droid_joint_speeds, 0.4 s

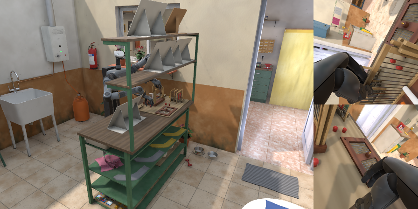R joints 37 52 -40 114 50 -67 24, 590 -123 995, 0 -1 -100, 84 55 0, 37, tips 17 20 124, 26 73 125, 6 73 125, -13 40 67. L joints 124 61 -115 112 -111 75 -113, 547 172 1117, 6 50 -86, -100 0 -7, 0, tips 17 -38 123, 24 -54 125, 6 -54 124, -14 -43 56. Torso joints 709. Base. Camera 1816 -1952 1857, -49 80 -36, 85 52 0

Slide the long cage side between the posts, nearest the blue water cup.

[0.00, 0.00, 0.00, 0.00, 0.00, 0.00, 0.00, 0.62, 0.000, 0.000, 0.000, 0.000, 0.000, 0.000, 0.000, 0.000, 0.000, 0.000, 0.000, 0.000, -0.11, -0.09, -0.03, 0.00, -0.11, -0.03, 0.14, 1.00, -0.009, 0.046, 0.023, 0.001, -0.027, 0.014, 0.000, -0.019, 0.011, 0.000, 0.000, 0.000, 0.000, 0.000, 0.000, 0.000]
